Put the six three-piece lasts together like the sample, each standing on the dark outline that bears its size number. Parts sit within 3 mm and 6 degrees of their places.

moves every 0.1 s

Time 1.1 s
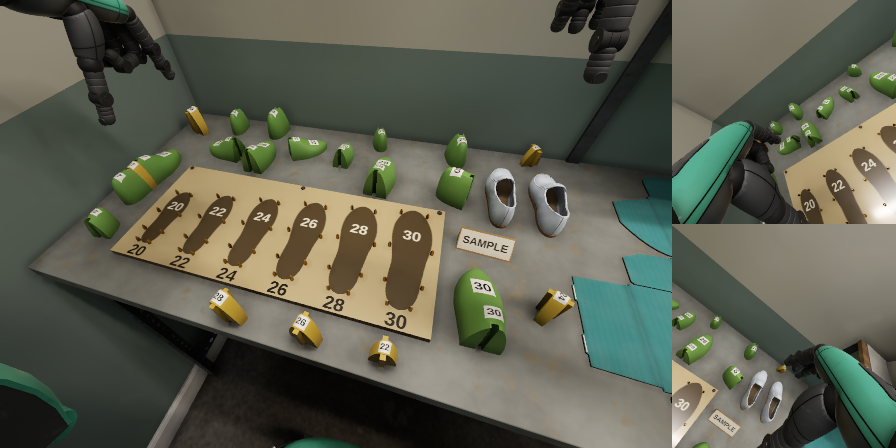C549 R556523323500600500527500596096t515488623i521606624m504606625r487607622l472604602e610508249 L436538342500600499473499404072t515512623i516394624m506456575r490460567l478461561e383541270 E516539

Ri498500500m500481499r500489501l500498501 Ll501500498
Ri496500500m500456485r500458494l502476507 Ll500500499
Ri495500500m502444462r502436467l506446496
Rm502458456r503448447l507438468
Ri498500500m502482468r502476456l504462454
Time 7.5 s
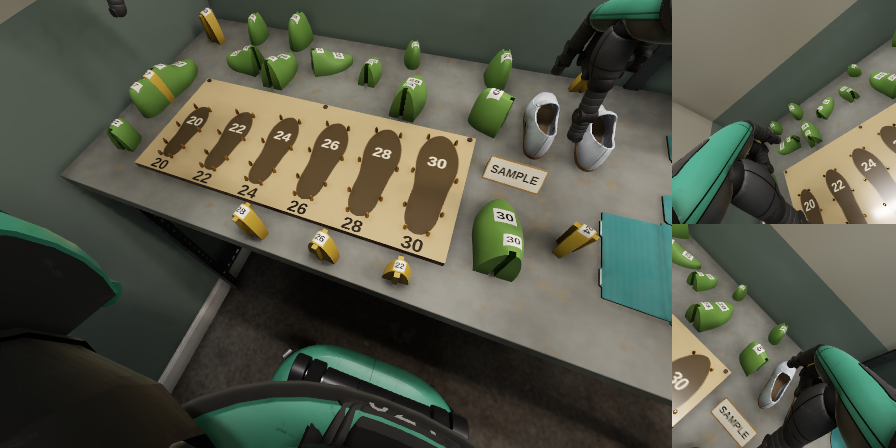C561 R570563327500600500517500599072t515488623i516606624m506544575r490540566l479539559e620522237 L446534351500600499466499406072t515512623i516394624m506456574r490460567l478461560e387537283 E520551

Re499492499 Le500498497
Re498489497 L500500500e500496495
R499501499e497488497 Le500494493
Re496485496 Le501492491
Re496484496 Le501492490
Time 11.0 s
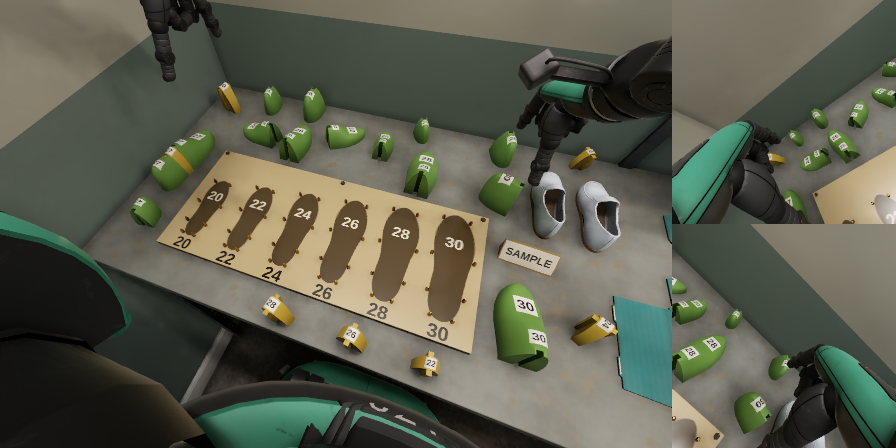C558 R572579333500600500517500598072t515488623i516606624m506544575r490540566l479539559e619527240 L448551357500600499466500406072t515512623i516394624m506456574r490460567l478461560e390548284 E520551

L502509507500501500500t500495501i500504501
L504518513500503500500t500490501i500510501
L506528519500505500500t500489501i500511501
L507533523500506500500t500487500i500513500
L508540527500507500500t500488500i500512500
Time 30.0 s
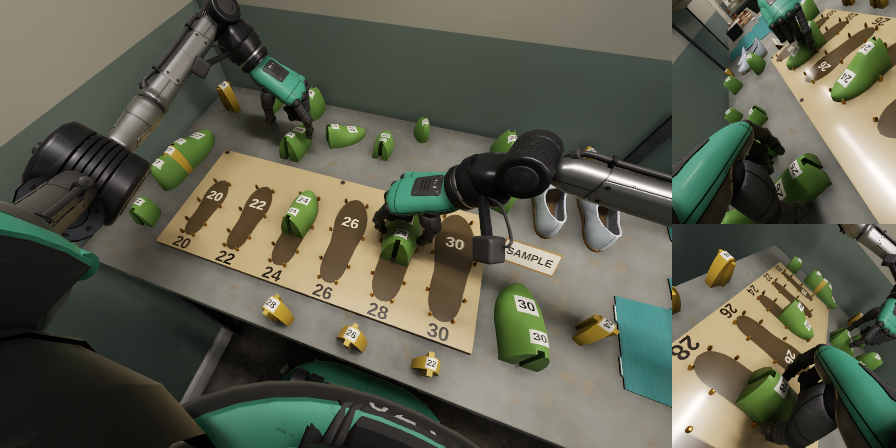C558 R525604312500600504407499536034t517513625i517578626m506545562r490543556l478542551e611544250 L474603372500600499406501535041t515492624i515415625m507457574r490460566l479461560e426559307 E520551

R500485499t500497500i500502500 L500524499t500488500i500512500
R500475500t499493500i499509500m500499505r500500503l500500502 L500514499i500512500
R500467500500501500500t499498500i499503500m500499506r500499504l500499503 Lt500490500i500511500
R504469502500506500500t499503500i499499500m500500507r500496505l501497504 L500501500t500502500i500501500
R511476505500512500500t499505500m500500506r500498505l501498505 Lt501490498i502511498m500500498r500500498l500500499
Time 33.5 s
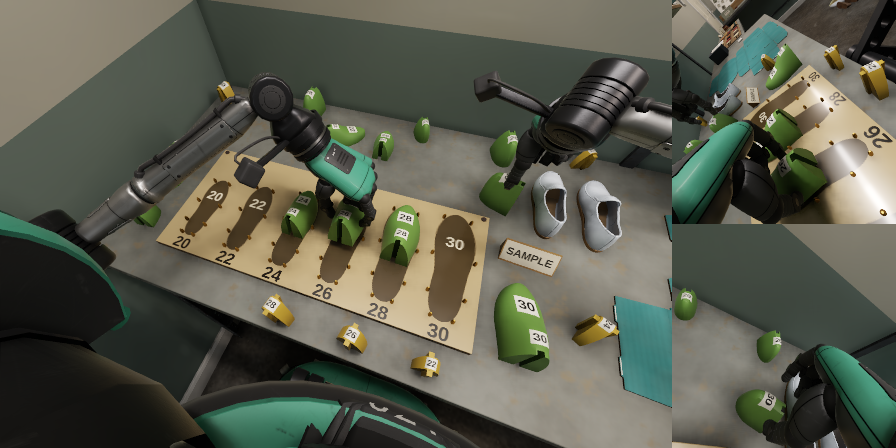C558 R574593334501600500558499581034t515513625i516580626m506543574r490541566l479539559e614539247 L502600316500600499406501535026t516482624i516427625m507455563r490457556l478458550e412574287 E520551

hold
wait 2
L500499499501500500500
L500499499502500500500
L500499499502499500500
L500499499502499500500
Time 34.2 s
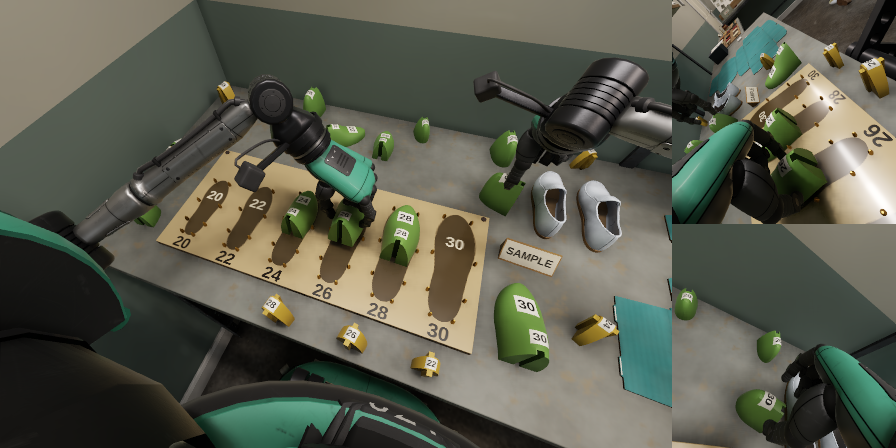C558 R574593334501600500558499581034t515513625i516580626m506543574r490541566l479539559e614539247 L502600316500600501406500535026t516482624i516427625m507455563r490457556l478458550e412574286 E520551

L500500498502500500500
L500500498502500500500
L500502499
L500503500
L500505500
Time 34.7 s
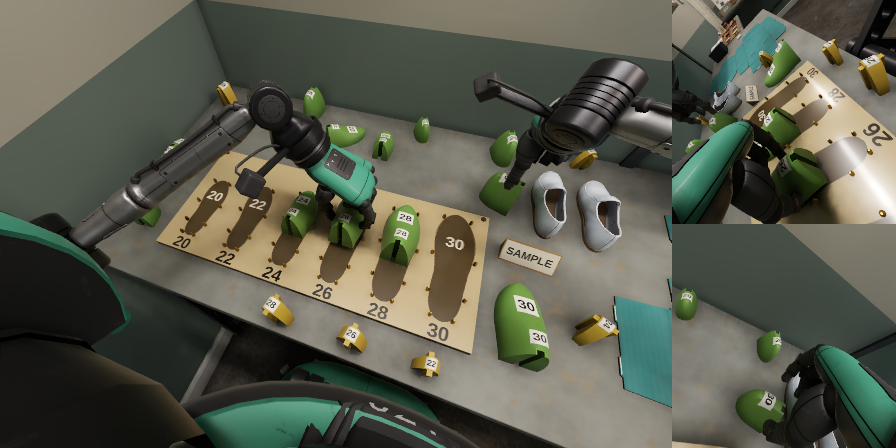C558 R574593334501600500558499581034t515513625i516580626m506543574r490541566l479539559e614539247 L502601315500600503406499534026t516482624i516427625m507455563r490457556l478458550e411574286 E520551

L500505500
L500505499
L500505499
L500506500
L500506500
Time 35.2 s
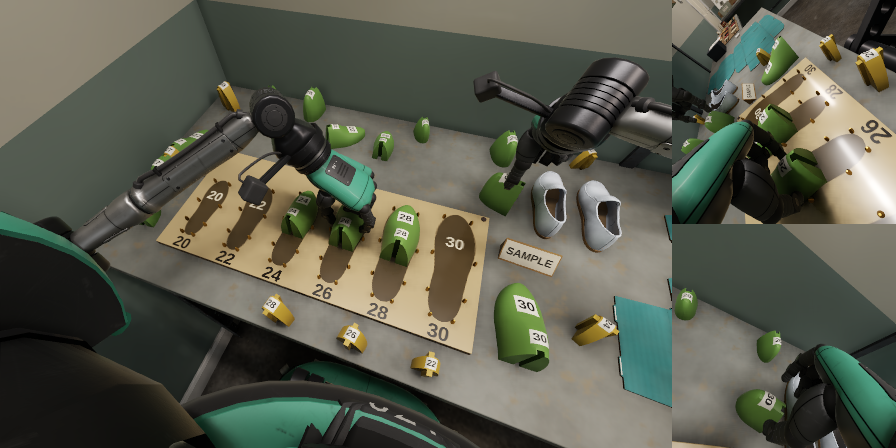C558 R574593334501600500558499581034t515513625i516580626m506543574r490541566l479539559e614539247 L502604315500600503406499534026t516482624i516427625m507455563r490457556l478458550e411574285 E520551

L500504500
L500499500
hold
hold
hold
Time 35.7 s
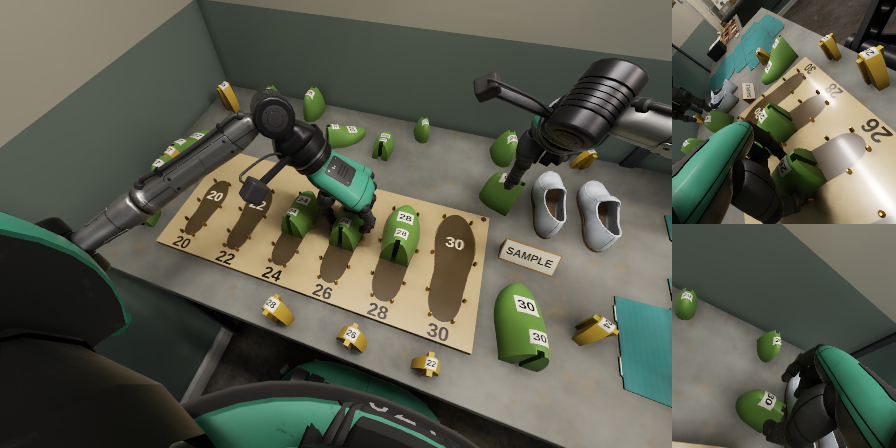C558 R574593334501600500558499581034t515513625i516580626m506543574r490541566l479539559e614539247 L502604315500600503406499534026t516482624i516428625m507455563r490457556l478458550e411574285 E520551

hold
hold
R500507500 Lt503475494i502523493
R501515499500501500500 Lt501490499i500509499
R501521499 Lt500501500i500499500
R501520500t499502500i499497500 L500497500t500501500
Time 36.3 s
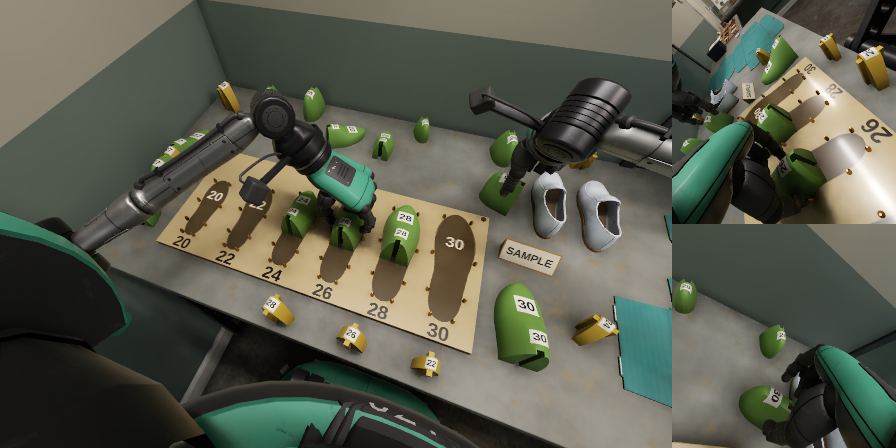C558 R574598334501600500559500581033t515513625i516580626m506543574r490541566l479539559e613541247 L502604315500600503406499534029t516484625i515426625m507455563r490457556l478458550e411574285 E520551

R500518500t499508500i499492500 L500490500t500501500i501498500
R500513500t500512500i500488500 L500482500t500502500i501498500
Rt500511500i500487500 L500473500501500500500t500505500i500495500m500501502r500501501l500501501
R500502500t500511500i500493500 L502467502501499500500t499498500i499500500m500502512r500503510l501503509
Rt500503499i500495499 L511469515502497499500t499492499i499506499m500502510
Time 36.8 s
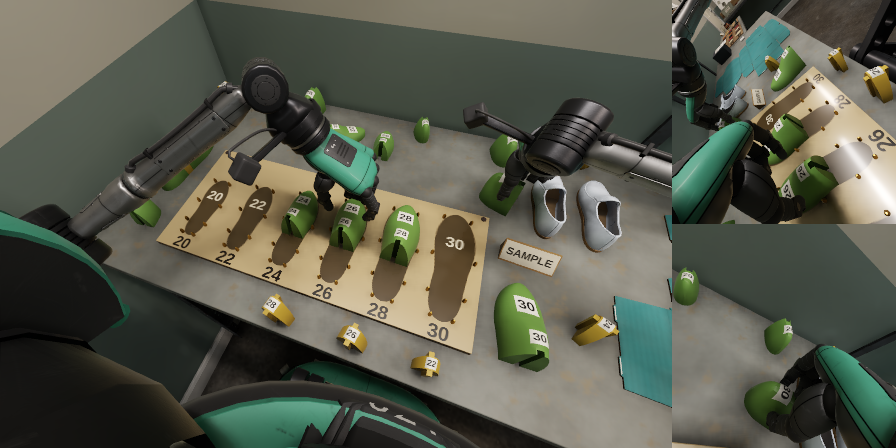C558 R575603334501600500559499581019t515523625i515570626m506543574r490541566l479539559e613544247 L503593316500600504406499533031t516486625i516423625m507457569r490459561l479461555e411572288 E520551

Rt501511497i502486496m500500498r500500498l500500498 L520476529503496498500t499497500i499502500m500500508
Rt502519494i504477493m500500497r500500497 L527486540505495498500t500494499i500505499
R500500500t502522493i503477492m500500497l501500497 L530494543506494498500t500501500i500497500r500500501
Rt502525493i503476492m500500497r500500497 L531498544507493498500
Rm500500497r500500497l501501497 L531499545507493498500i500497501
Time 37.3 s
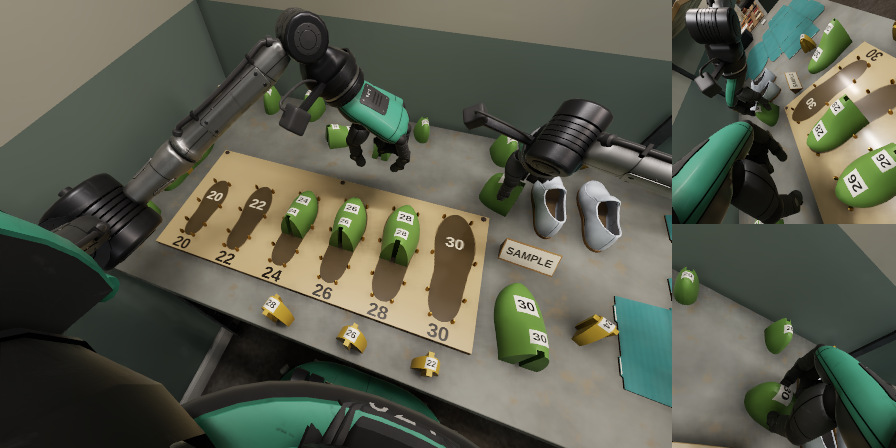C558 R574603334501600500559499581017t515523624i515568625m506543570r490541562l479539556e613544247 L516588337503599513403499524026t515481624i515425625m507456574r490460566l479461559e426571298 E520551

Rm500500497 L531499545507493498500
R500499500m500500497r500500497l500500498 L531500545508493498500
R500492500m500500497l500500498 L531500545508493498500
R500484500 L531500545508493498500
R500475500500498500500m500500497r500501497l500501498 L530500545508493499500
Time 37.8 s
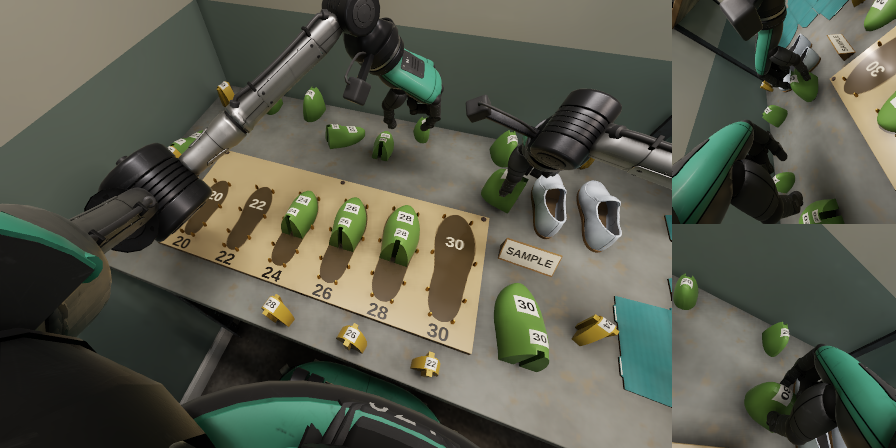C558 R574599334501600500559499581017t515523624i515568625m506543566r490540559l479540553e613543247 L532588360503597524401500512027t515482624i515424626m507456574r490460566l479461559e443567306 E520551

R500471499500496500500e505486498 L529501543508493499500
R498468497500491500500e508484493 L527502539507494499500
R496469495500485500500m500501499r500501499l500501499e510485489 L523504534506496499500
R493473490500482500500e511487485 L518508526505497499500
R491477486500481500500 L512511518504497499500
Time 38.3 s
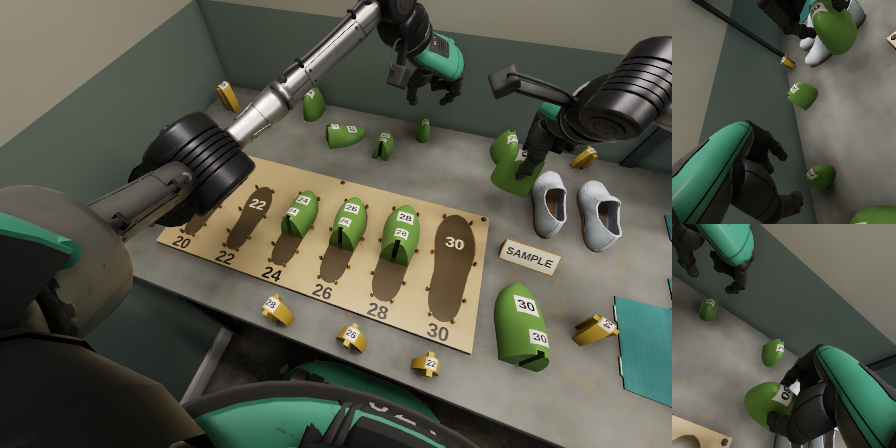C558 R572585331501600501540499591018t515523624i515567625m507544563r490542556l478541551e617536243 L544590377501595532400500504027t515482624i515424626m507456574r490460566l479461559e458560310 E520551

R488481483500480500500 L506508510
R486485481500480501500
R485490479500480501500
R486494479500480500500
R486497479500480500500
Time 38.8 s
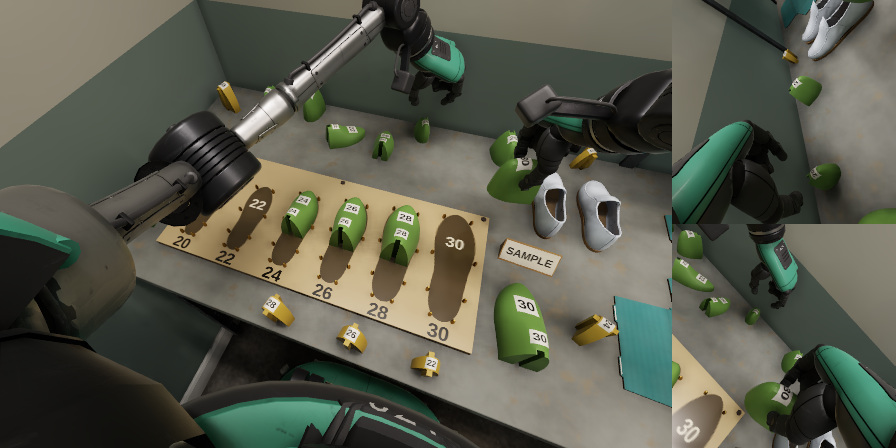C558 R566580322501600501507499600018t515523624i515567625m507544563r490542556l478541551e621533234 L545592379501594534400500503027t515482624i515424626m507456574r490460566l479461559e460560310 E520551

R486499480500481500500 L500500500
R485499480499481501500
R485499480499480501500 L500500500
R486499480500480501500
R486500479500480500500
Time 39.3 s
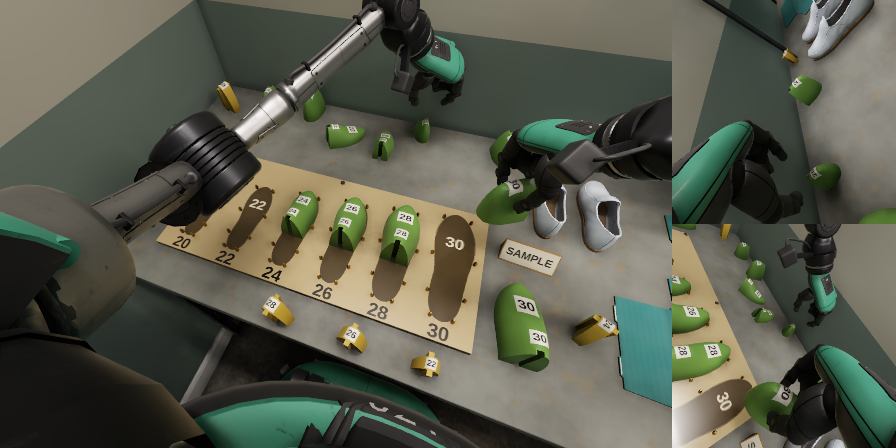C558 R559579312500600501473499596018t515523624i515567625m507544563r490542556l478541551e624533227 L545592379501594534400500503027t515482624i515424626m507456574r490460566l479461559e460560310 E520551

R486500479500481500500e503495489
R486500480500481500500
R486499480500480500500
R486499480499480501500
R486499479499480501500
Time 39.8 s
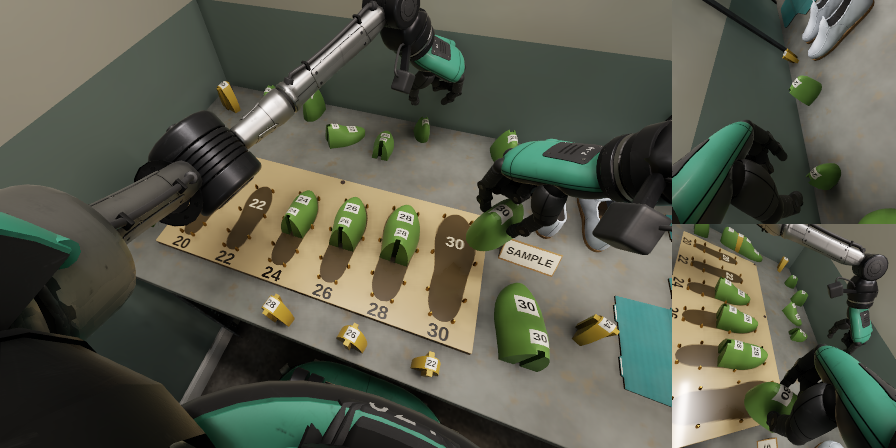C558 R551579302500600501442499582018t515523624i515567625m507544563r490542556l478541551e625531222 L545592379501594534400500503027t515482624i515424626m507456574r490460566l479461559e460560310 E520551

R486500479500481500500
R485500479500480500500
R484502479500480500500
R484504478499480500500
R484507477499481500500
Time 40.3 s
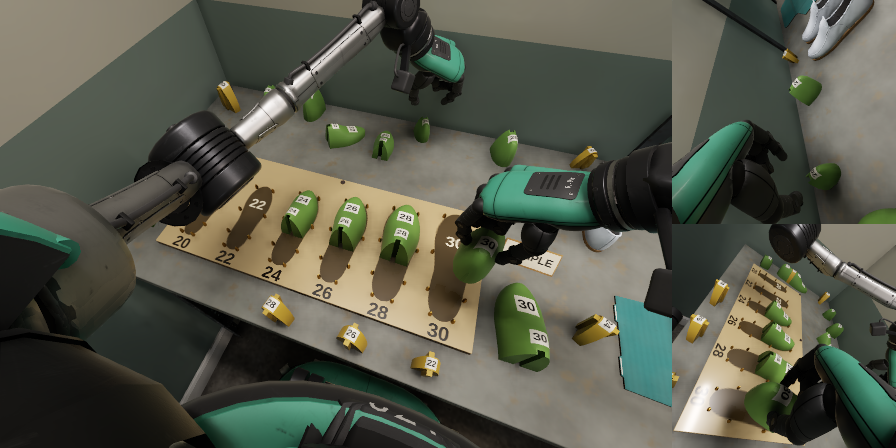C558 R544581291500600501418500558018t515523624i515567625m507544563r490542556l478541551e625532220 L545592379501594534400500503027t515482624i515424626m507456574r490460566l479461559e460560310 E520551

R486512479500481501500
R488517483500482501500
R492521489500486500500e498505505
R496523494499490500500
R499522498500495500500
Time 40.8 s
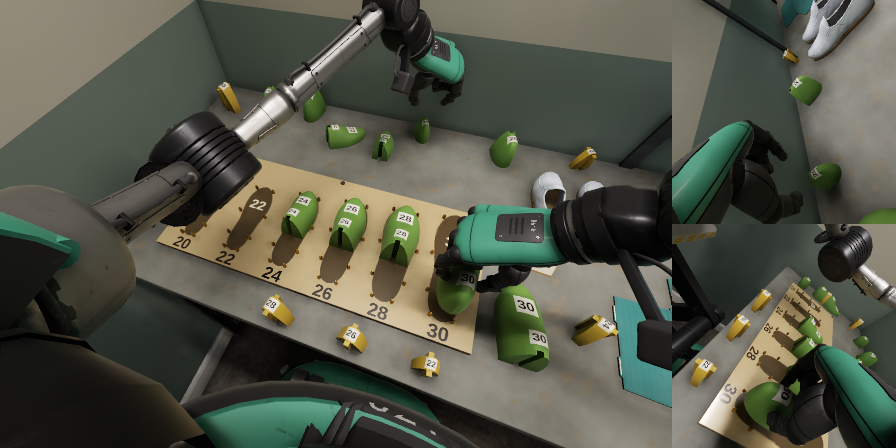C558 R539591285500600500407500536018t515523624i515567625m507544563r490542556l478541551e624535222 L545592379501594534400500503027t515482624i515424626m507456574r490460566l479461559e461560310 E520551

R500520500
R500512500
hold
hold
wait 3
R499500501
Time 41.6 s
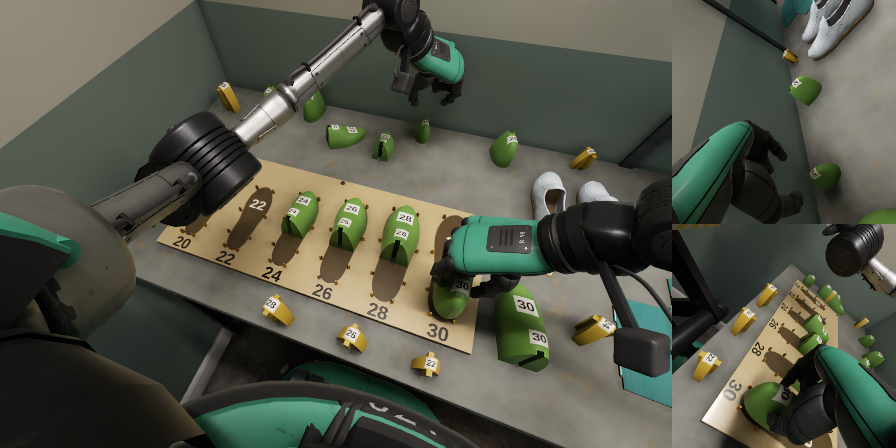C558 R539595285500600501406499535018t515523624i515567625m507544563r490542556l478541551e624537222 L545592379501594534400500503027t515482624i515424626m507456574r490460566l479461559e460560310 E520551

R498501502499499499500
R498503501
R498504500
R499505500
R500504500
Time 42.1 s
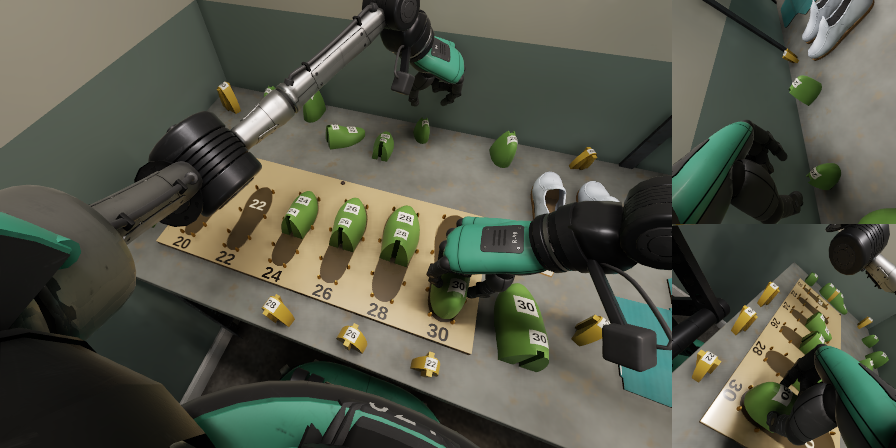C558 R539597285500600500406501535018t515523624i515567625m507544563r490542556l478541551e623538224 L545592379501594534400500503027t515482624i515424626m507456574r490460566l479461559e460560310 E520551

R500504500
R500505499
R500505499t501524493m500501499r499501499
R500505500
R500504500
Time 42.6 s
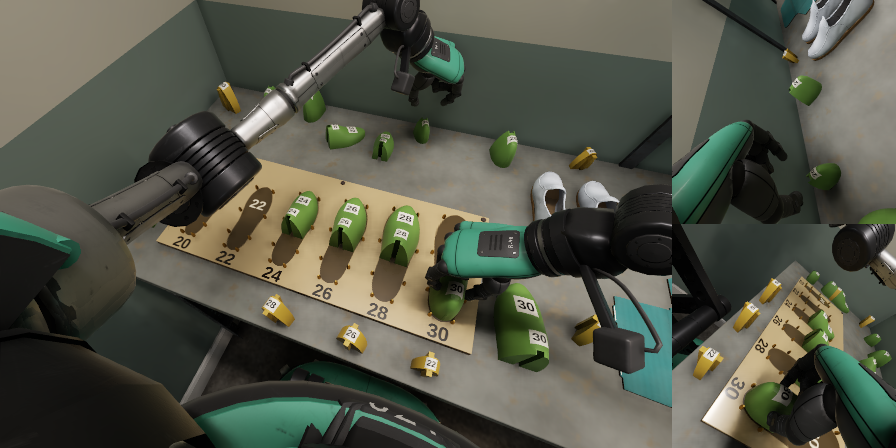C558 R539599285500600500406501535018t514523624i515568625m506545563r490543556l478541551e623539224 L545592379501594534400500503027t515482624i515424626m507456574r490460566l479461559e460560310 E520551

R500504500
R500502500
R500501500
R500499500
hold
hold
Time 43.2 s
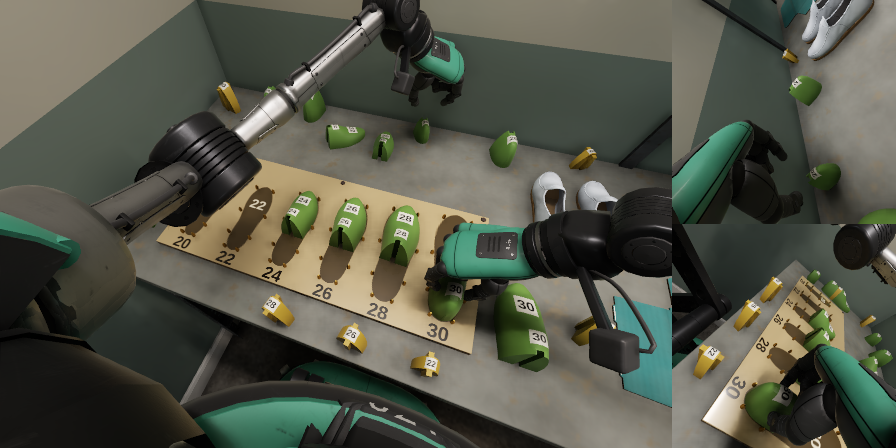C558 R539600285500600500406501535018t514523624i515568625m506545562r490543556l478541551e623539224 L545592379501594534400500503027t515482624i515424626m507456574r490460566l479461559e460560310 E520551

hold
hold
hold
R500500500t501516496i502485496 L500511500
Rt500504499i500496499 L500523501
R500499500t500499500i500501500 L500533500
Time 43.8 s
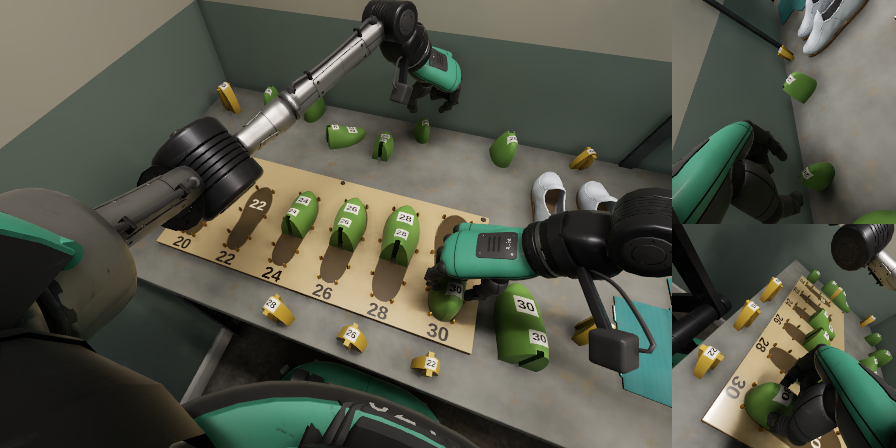C558 R539600285500600500406501535020t514522624i514568625m506545562r490543556l478541551e623539224 L545598379501594534400500503027t515482624i515424626m507456574r490460566l479461559e461561309 E520551

R500497500t500499500i500501500 L500533500t500497501i500503500
R500490500t500498500i500502500 L500529500t500492501i500509500
R500483500t500498500i500502500 L500521500t500488500i500513500
R502476503t500494500i500507500m500499503r500499502l500499501 L500510500t500487500i500513500
R505473509501499500500t501494500i501508500m500499506r501497503l501497503 Lt500496499i500504499
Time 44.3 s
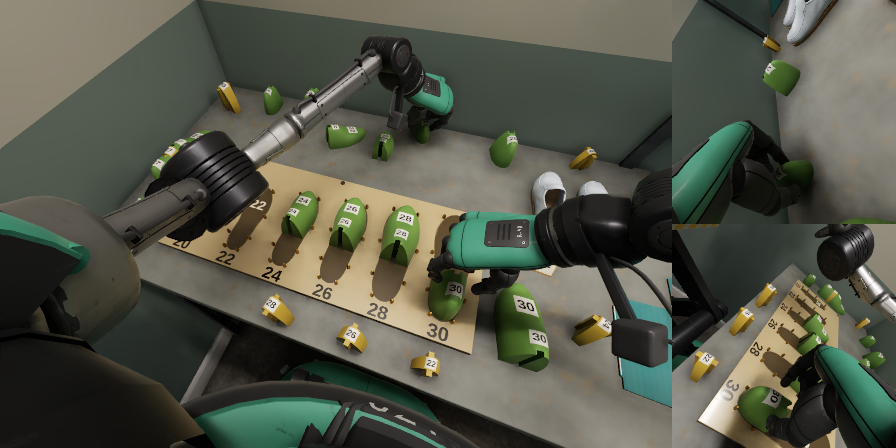C558 R539593286500600500406500535027t514518624i514574626m506545564r490542557l478541551e624538224 L545608379502594534400501503012t515473625i515435626m507456574r490460566l479461559e462564307 E520551

R513479522503498499500r500498506l501498505 L499501500t501490497i501510497m500500498r500500498l500499499
R520488536504498499500t501498500m500500506r500499504 L499502500499499500500t502481493i503518493m500500497r500500497l500500497
R525496544505498498500i500501500m500500506 Lt503477492i504522492l501500497
R527498547505497498500r500501504l500501503e496499517 L500501500m500500497r500500497l501500497
R528499547506497498500m500499503l500500504e495499518 Lt503477493i504522492m500500497r500500497l501499497
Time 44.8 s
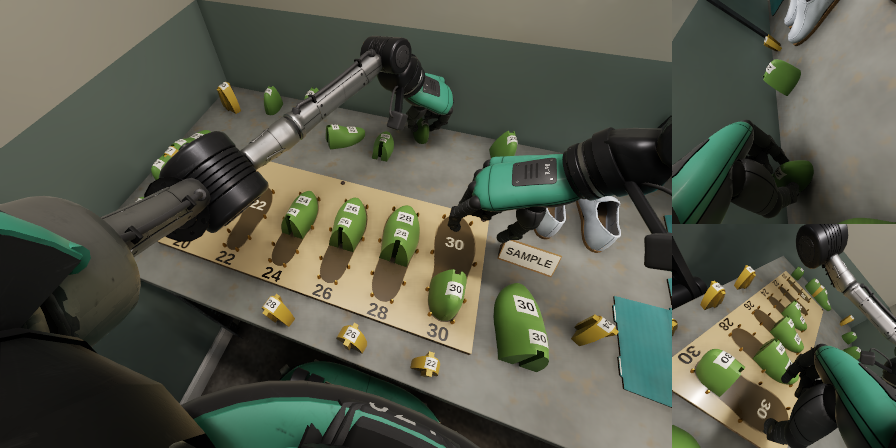C558 R549588303503600506405500531032t515515624i515578625m506544573r490541562l479539556e622536229 L545608379501594533400501502010t515471624i515436625m507456571r490460563l479461556e462564307 E520551

R527499547507497498500e494501518 Lm500500497
R527500547507497498500m500500501r500500502e492503520 Lm500500497r500500497l500500498
R527500547507496498500r500499501e491503521 L500500500m500500497l500500498
R528500547507496498500 L500494500
R528499547508497498500 L500485500m500500497r500499498l500499498
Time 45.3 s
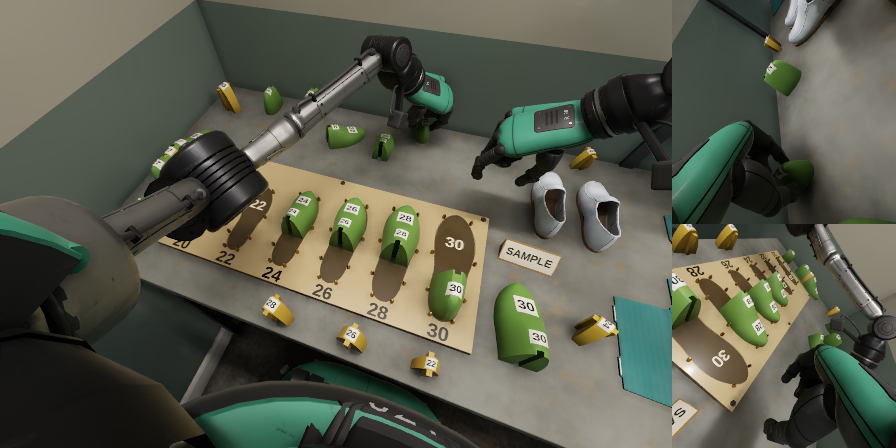C558 R565588329505598519403500524032t515515624i515578625m506544574r490540566l478539560e618537239 L545607379501594533400501502010t515471624i516436625m507456566r490460559l479460553e462564307 E520551

R528499547507497499500 L500473500
R527500546507497499500 L498466499500501500500
R526500545507497498500e482501528 L492460495500502500500m500499498r499499499l500499499
R526501544507497498500e479499529 L483459491500503500500
R523502541506498498500e477499529 L469465485500503500500
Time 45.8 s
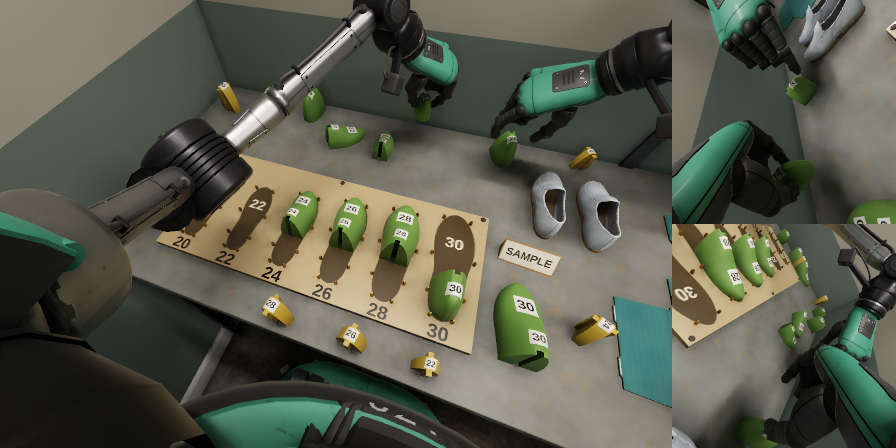C558 R578589352505595529402499519032t515515624i515578625m506544574r490540566l478539560e610539253 L540590377502594534400501505011t515471624i516436625m507455563r490458557l478459551e457562310 E520551

R520504536505498499500e475500527 L458476480500503500500r500499499
R515508527504499499500 L450490476499503500500
R511509519503499499500 L449496474499504500500
R506507510 L448500474499504501500
L448500474499504501500
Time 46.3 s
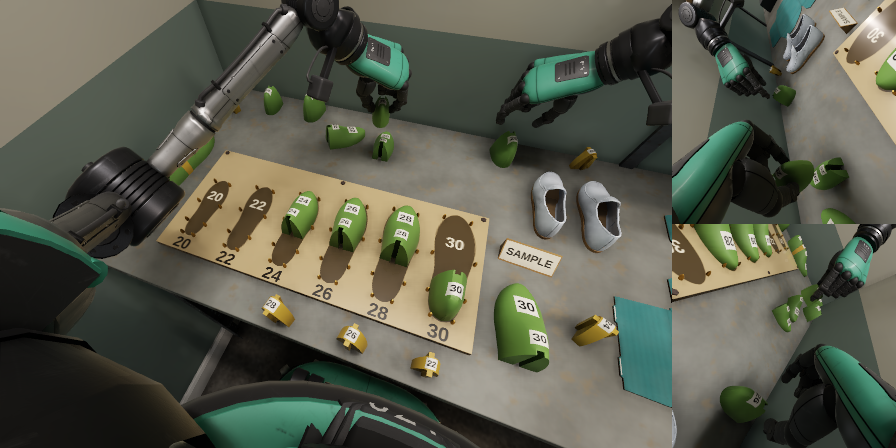C558 R584592363505594533401499517032t515515624i515578625m506544574r490540566l478539560e599540264 L516585365504594534401501511011t515471624i516436625m507455563r490458556l478459551e434567305 E520551

L448501474499504500500
L448501473499505500500
L448501474499505500500
L448500475499505501500
L448501475499504501500
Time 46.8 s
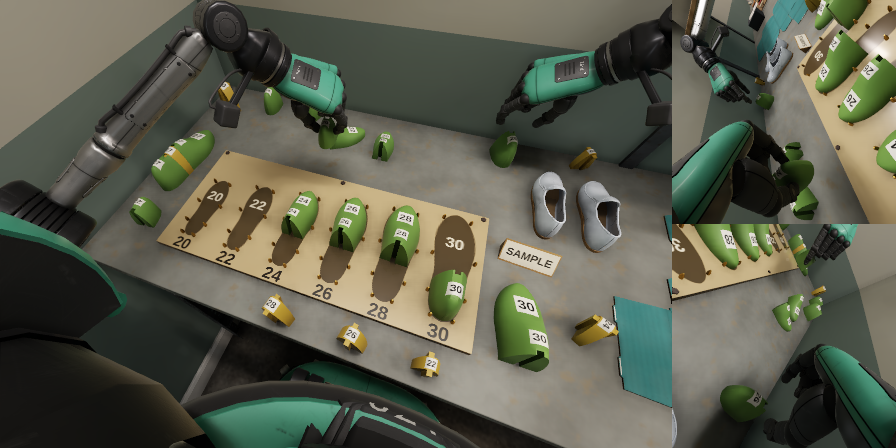C558 R584592363505594534401500517032t515515624i515578625m506544574r490540566l478539560e599540264 L493585354507594534402501518011t515471624i516436625m507455563r490458556l478459551e409566292 E520551

L447501474499504500500
L447501474499504500500
L448500474499505501500
L449500474499505501500e471488458
L450501474499505500500
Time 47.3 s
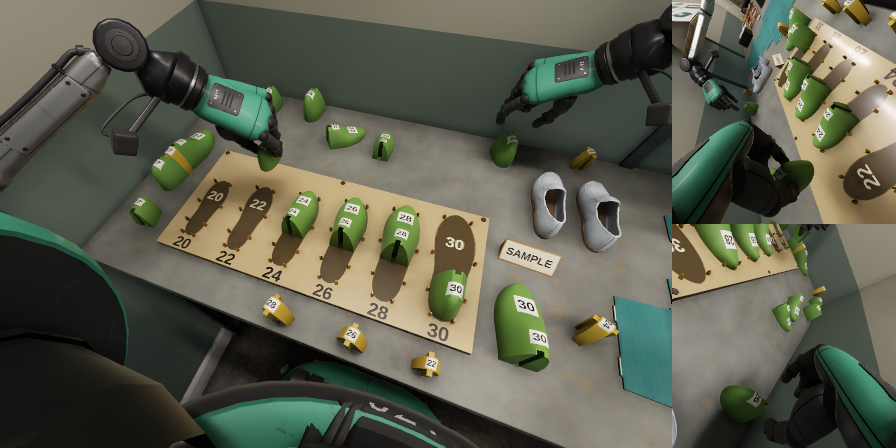C558 R584592363505594534401500517032t515515624i515578625m506544574r490540566l478539560e599540264 L465585339510594533403501526011t515471624i516436625m507455563r490458556l478459551e389557273 E520551

L449502474498504500500
L448501474499504501500
L447501473499504501500
L448504474499503501500t504478493r500499499
L451510476499503501500
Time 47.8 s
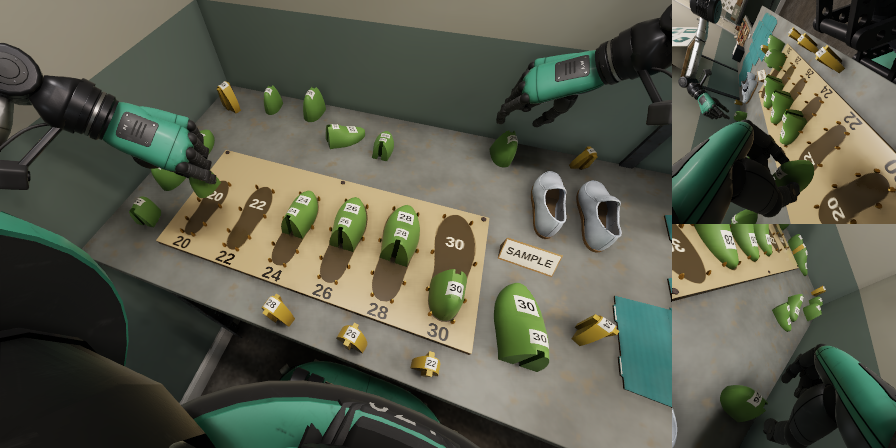C558 R584592363505594534401500517032t515515624i515578625m506544574r490540566l478539560e599540264 L440586327512594533405501532011t516471624i516436625m507455563r490457556l478459551e388566250 E520551

L457518479499503501500
L471526485
L484531492499502501500
L494529497499501501500
L498522499
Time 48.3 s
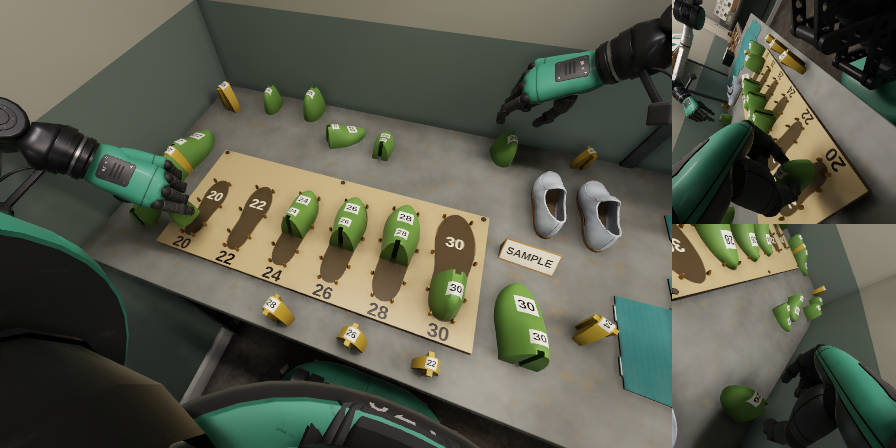C558 R584592363506594534401500517032t515515624i515578625m506544574r490540566l478539560e599540264 L430598322513594531406501535011t517471624i516436625m507455563r490457556l478459551e391570240 E520551

L500513499
hold
L500500500
hold
hold
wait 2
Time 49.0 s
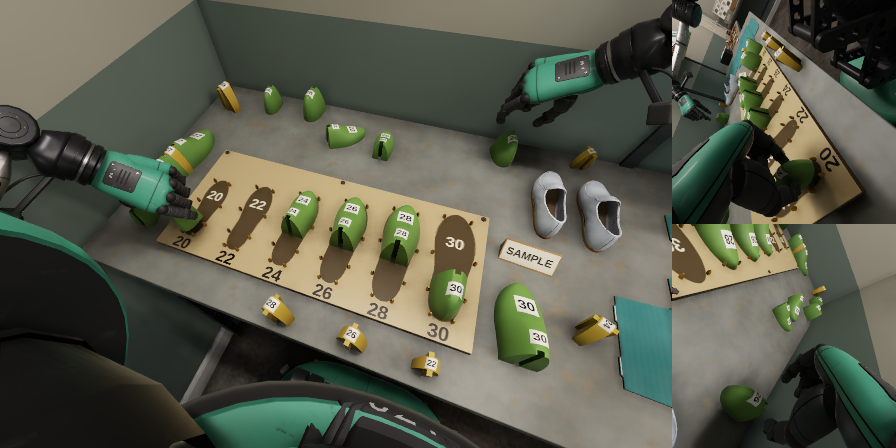C558 R584592363506594534401500517032t515515624i515578625m506544574r490540566l478539560e599540264 L430600322512594531406501535011t517471624i516436625m507455563r490457556l478459551e392570239 E520551

L500500500501501500500t501478492
hold
L500500501501501500500
L500500501501501500500
L501500501502501500500
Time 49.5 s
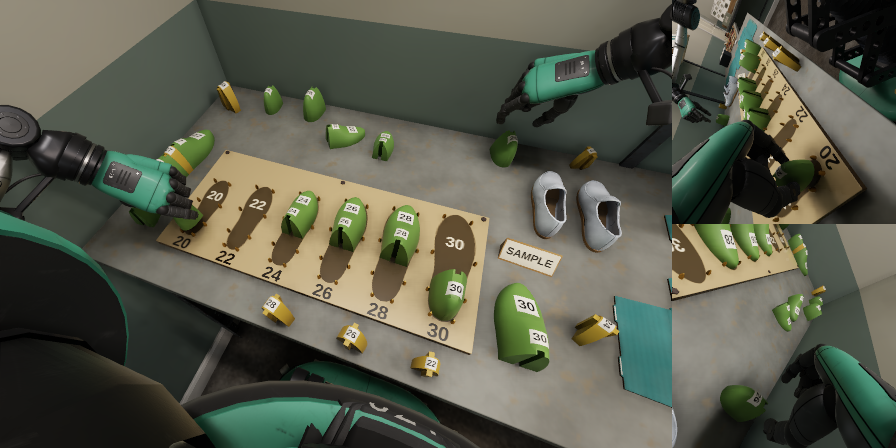C558 R584592363506594534401500517032t515515624i515578625m506544574r490540566l478539560e599540264 L430600322513594533407500537011t516471624i516436625m507455563r490457556l478459551e392570239 E520551

L501500500502501500500
L501502500501501500500
L500504500
L500505500
L500505500
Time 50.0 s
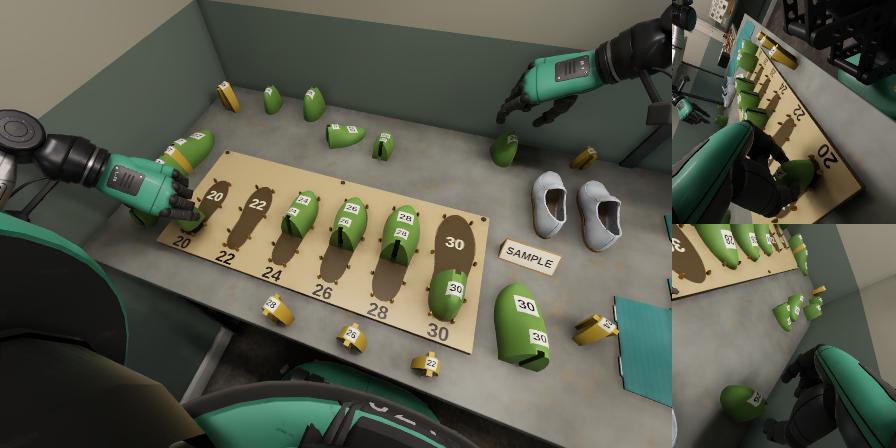C558 R584592363506594534401500517032t515515624i515578625m506544574r490540566l478539560e599540264 L430602322513593534407500537011t516471624i516436625m507455563r490457556l478459551e392570239 E520551

L500506499
L500506499
L500505500
L500504500
L500503500
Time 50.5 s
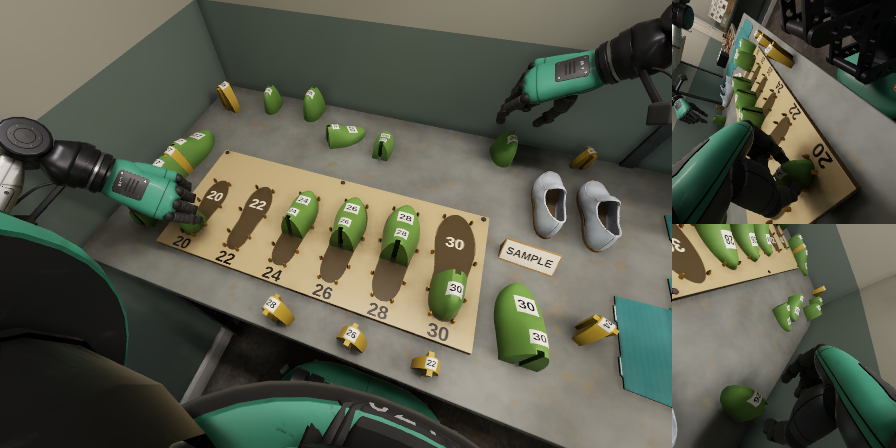C558 R584592363506594534401500517032t515515624i515578625m506544574r490540566l478539560e599540264 L430605322513593534407500537011t516471624i516436625m507455563r490457556l478459551e392571238 E520551

hold
L500500500
hold
hold
L500500500
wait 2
R501509499 Lt501484496i502516495
R502519498500500499500 Lt500495499i500505499
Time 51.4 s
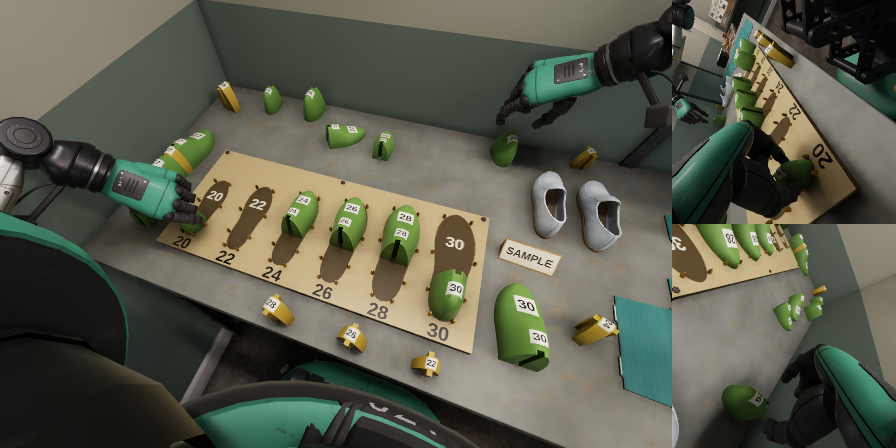C558 R585594362506594534401500517032t515515624i515578625m506544574r490540566l478539560e599540264 L430604322513593534407500537011t516471624i516436625m507455563r490457556l478459551e393571238 E520551

R502528498 L500499500t500501500i500499500
R501527499t500503500i500497500 L500497500t500501500i500498500
R500524500t500509500i500492500 L500490500t500502500
R500516500t500512500i500488500 L500482500t500502500i500498500
R500509500t500512500i500488500 L500473502t500506500i500494500m500501502r500501502l500501501
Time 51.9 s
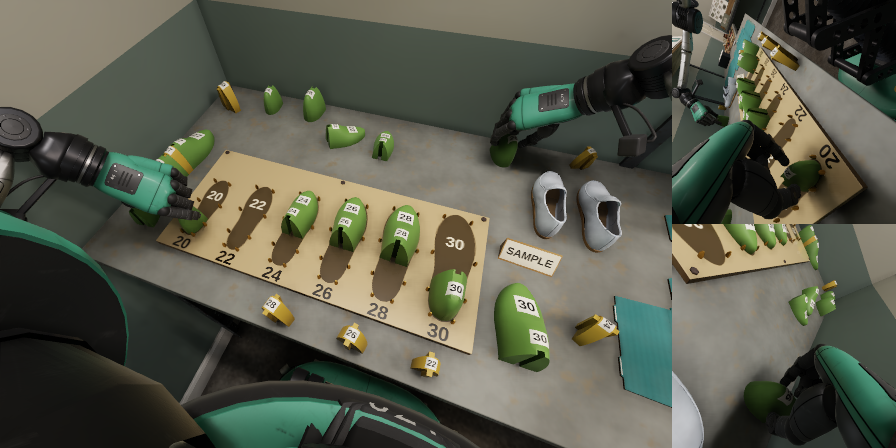C558 R585605362506594533401501517018t515523625i515569626m507544574r490540566l478539560e597545264 L430600322513593534407500537016t515474624i516432626m507455563r490457556l478459551e392570239 E520551

Rt500510500i500494500 L502468507501499500500t500502500i500498500m500501506r500502504l500501503
Rt500502499i500495499 L506469521t500506500i500494500m500502507r500503505l501503504
Rt501511497i502487496m500500498r500500498l501500498 L511476536502498499500t500507500i500494500m499501507r500501506l501501505
Rt502519494i503478493m500500497r500500497 L514486548502497499500m499500506
Rt503523493i504477492m500500497l501500497 L516493552503497498500r500500502l500500503
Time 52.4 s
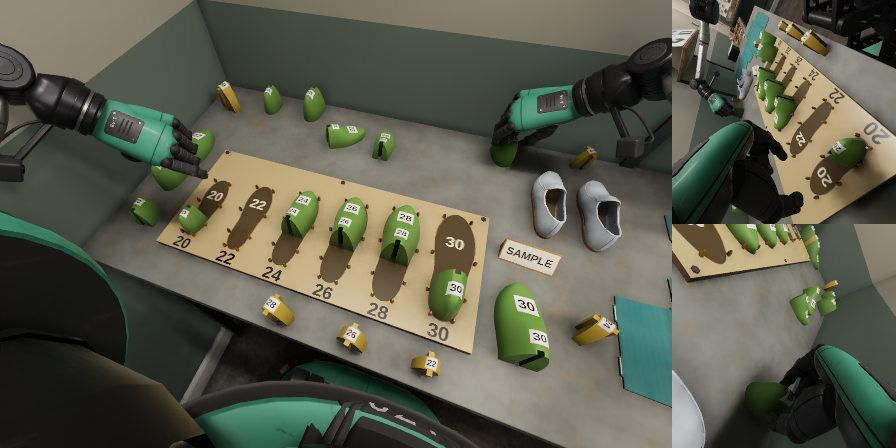C558 R585605362506594534401501517016t515525624i515567625m507544572r490540564l479539558e596546264 L435588337513592536406499534028t515483624i516424626m506457572r490459563l479461557e389566253 E520551

Rt503524492i504477492m500500497r500500497l501500497 L517497553503497499500r500500502e496480544
Rt503524493m500500497r500500497 L517499554504497499500m500500501r500500502l500500502e499479543
Rt502523493m500500497l500500498 L517500554504497499500r500500502e503480543
R500499499m500500497r500500497l500500498 L516500554504496498500r500500502l500500502
R500493499 L516499554504496498500
